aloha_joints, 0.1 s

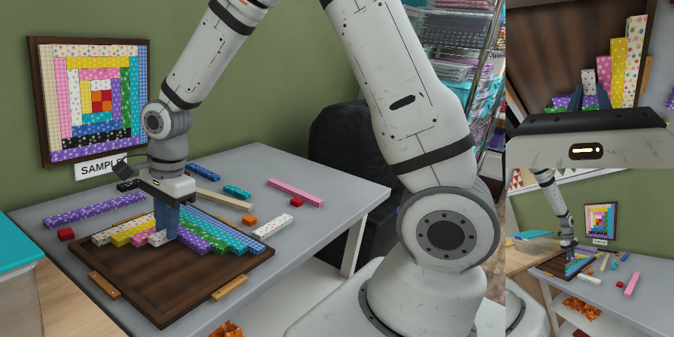R joints -18 28 118 0 33 105, 496 140 34, 0 0 -100, 100 6 0, 24. Torso joints 443. Base. Camera -43 513 434, 61 -70 -37, -72 -69 9
[-0.312, 0.497, 2.068, -0.006, 0.578, 1.827, 0.22, 0.443, 0.000, 0.000, 0.000]

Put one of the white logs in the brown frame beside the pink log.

[-0.299, 0.506, 2.058, -0.006, 0.576, 1.814, 0.17, 0.443, 0.000, 0.000, 0.000]
